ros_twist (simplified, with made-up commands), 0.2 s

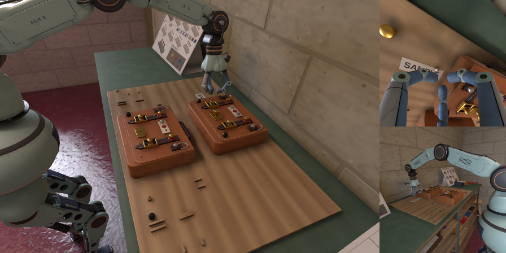R 604 -270 60, -6 -18 -98, -37 -91 19, 20, tips 0 -18 133, 15 9 133, -16 9 132. Base. Camera 22 -775 503, 52 57 -63, 75 -66 3

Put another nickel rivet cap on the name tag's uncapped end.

twist: {linear: {x: -0.007, y: 0.021, z: -0.066}, angular: {x: 0.00, y: 0.00, z: 0.00}}
gripper: {position: 0.020}
thumb: {thumb_x: 0.000, thumb_y: 0.000, thumb_z: 0.000}
index: {index_x: 0.000, index_y: 0.000, index_z: 0.000}
middle: {middle_x: 0.000, middle_y: 0.000, middle_z: 0.000}
cmd_vel: {linear: {x: 0.000, y: 0.000}, angular: {z: 0.00}}
